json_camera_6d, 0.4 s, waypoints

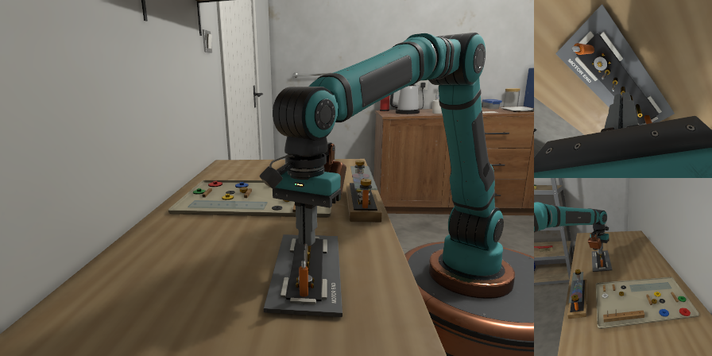R 72 107 669, 4 96 28, -84 -12 54, 3. Camera 1160, -5 -96 -27
{"arm": {"position": [0.072, 0.107, 0.669], "rotation": [-0.548, 0.258, -0.796, -0.835, -0.118, 0.537], "gripper": 0.003}}

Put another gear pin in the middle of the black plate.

{"arm": {"position": [0.073, 0.113, 0.672], "rotation": [-0.548, 0.257, -0.796, -0.835, -0.117, 0.537], "gripper": 0.000}}
